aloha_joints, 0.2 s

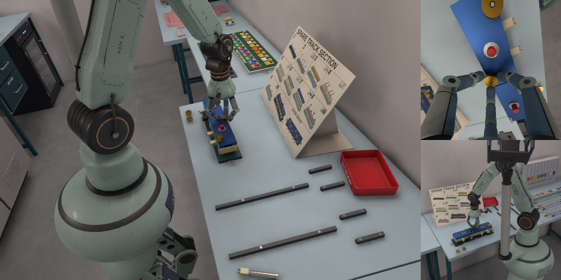R joints -32 20 125 -5 30 -91, 321 209 89, -1 0 -100, -61 79 0, 26, tips 0 -21 146, 17 12 146, -18 10 146. Torso joints 308. Base. Camera 179 -619 677, 7 77 -63, 97 -20 -13
[-0.563, 0.351, 2.188, -0.090, 0.531, -1.585, 0.18, 0.000, -0.021, 0.146, 0.017, 0.012, 0.146, -0.018, 0.010, 0.146, 0.308, 0.000, 0.000, 0.000]

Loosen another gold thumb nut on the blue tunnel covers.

[-0.563, 0.354, 2.183, -0.086, 0.539, -1.091, 0.19, 0.000, -0.022, 0.146, 0.019, 0.012, 0.146, -0.019, 0.011, 0.146, 0.308, 0.000, 0.000, 0.000]
